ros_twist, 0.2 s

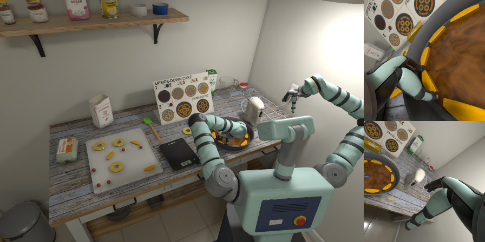R 470 -200 342, 0 0 -100, 100 0 0, 81, tips 13 -10 103, 18 89 104, 3 90 105. L 541 91 17, 0 0 -100, -74 -68 0, 39, tips 12 -4 104, 13 -74 105, 6 -38 53. Base. Camera -410 458 964, 78 -9 -62, -9 -100 4

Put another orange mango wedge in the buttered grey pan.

right_twist: {linear: {x: 0.000, y: 0.000, z: 0.000}, angular: {x: 0.00, y: 0.00, z: 0.00}}
right_gripper: {position: 0.081}
right_thumb: {thumb_x: 0.000, thumb_y: 0.000, thumb_z: 0.000}
right_index: {index_x: 0.000, index_y: 0.000, index_z: 0.000}
right_middle: {middle_x: 0.000, middle_y: 0.000, middle_z: 0.000}
left_twist: {linear: {x: -0.004, y: 0.003, z: 0.000}, angular: {x: 0.00, y: 0.00, z: 0.00}}
left_gripper: {position: 0.024}
left_thumb: {thumb_x: 0.000, thumb_y: 0.000, thumb_z: 0.000}
left_index: {index_x: 0.000, index_y: 0.000, index_z: 0.000}
left_middle: {middle_x: 0.000, middle_y: 0.000, middle_z: 0.000}
cmd_vel: {linear: {x: 0.000, y: 0.000}, angular: {z: 0.00}}
